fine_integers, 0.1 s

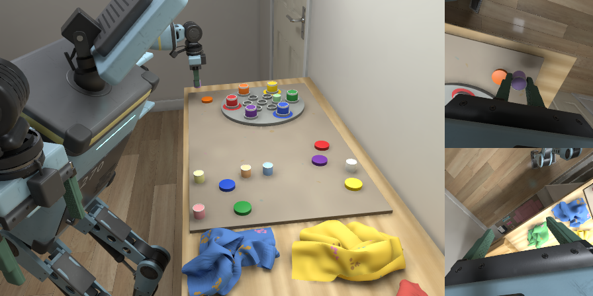R 342 -403 1125, 0 0 -100, 0 100 0, 110. L 84 705 883, 0 0 -100, -41 91 0, 29. Base. Camera 700 -668 1484, -30 79 -53, 95 32 -6
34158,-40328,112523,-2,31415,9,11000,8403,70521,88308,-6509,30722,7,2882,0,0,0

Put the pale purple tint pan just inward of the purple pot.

34211,-40320,112477,-8,31413,1,11000,13279,69058,89759,-7334,30549,-96,0,-5,7,0
